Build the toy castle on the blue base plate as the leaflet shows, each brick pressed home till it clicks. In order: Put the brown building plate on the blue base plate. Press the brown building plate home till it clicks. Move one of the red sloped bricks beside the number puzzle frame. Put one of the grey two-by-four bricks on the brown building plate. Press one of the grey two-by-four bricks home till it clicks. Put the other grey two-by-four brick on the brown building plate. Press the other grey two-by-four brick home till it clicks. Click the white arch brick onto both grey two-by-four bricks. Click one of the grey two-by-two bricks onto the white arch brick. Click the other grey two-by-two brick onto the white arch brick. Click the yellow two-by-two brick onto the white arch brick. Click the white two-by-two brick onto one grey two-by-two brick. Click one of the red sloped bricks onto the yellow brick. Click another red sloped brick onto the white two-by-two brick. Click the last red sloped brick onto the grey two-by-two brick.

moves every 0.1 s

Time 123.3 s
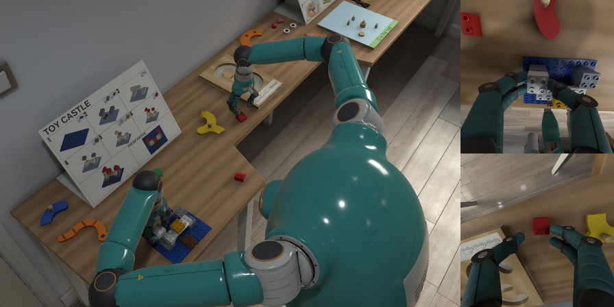C551 R514785541500600500419500441040t500471645i512528647m488528647e583707523 L448783409499600501561500579026t500522645i512479646m488479646e442715335

L500507500
L500510500
L500512500
hold
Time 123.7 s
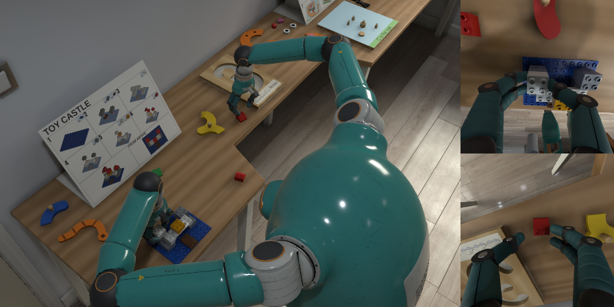C551 R514785541500600500419500441040t500471645i512528647m488528647e583707523 L448784409499600501561500579025t500522645i512479646m488479646e442716335

hold
hold
hold
hold
R496502497500499500500 L500505499t500479492i500517494m500517495
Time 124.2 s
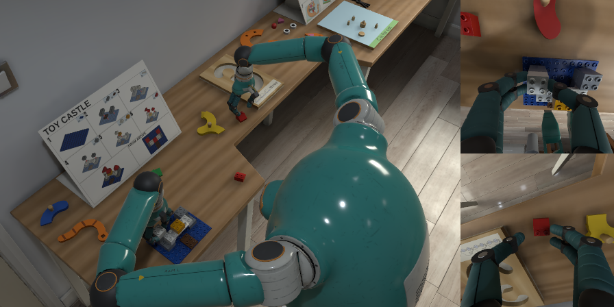C551 R514786541500600500419500441040t500471645i512528647m488528647e583707523 L448784409499600501561500579025t500522644i512479646m488479646e442716335

R493505495 L500501499t500485494i500513496m500512496
R494510496500499500500 L500500500t500495498i500505499m500504499
R498513499 Lt500501500i500499500m500499500
R501515500 L500500500t500501500i500498500m500498500
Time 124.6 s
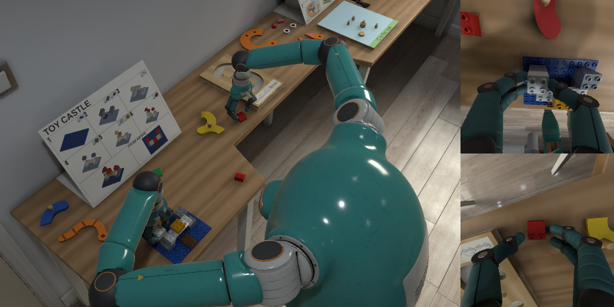C551 R512790540500600500420500440040t500471645i512528647m488528647e581710523 L448783409499600501561500579029t500524645i512478646m488478646e442716335

R501514500 L500499500t500502500i500497500m500497500
R500509500 L500497500t500503500i500496500m500496500
R500505500t500503501i500495500m500495500 L500493500t500505500i500495500m500495500
Rt500504501 L500486499500498500500
